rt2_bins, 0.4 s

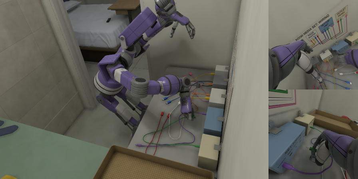R 598 -282 68, 34 0 -94, 0 -100 0, 1, tips 17 34 106, 19 56 108, 7 44 65, -10 42 58. L 482 -55 482, 0 0 -100, -100 0 0, 96, tips 15 12 123, 21 -106 124, 4 -106 125, -13 -107 122. Base. Camera 724 -1151 1015, -38 69 -62, 91 38 -15

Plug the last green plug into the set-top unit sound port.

0 141 129 109 128 128 127 255 127 129 128 128 126 127 128 129 127 128 128 127 128 128 128 128 128 128 0 128 128 128 128 128 128 128 128 128 128 128 128 128 128 128
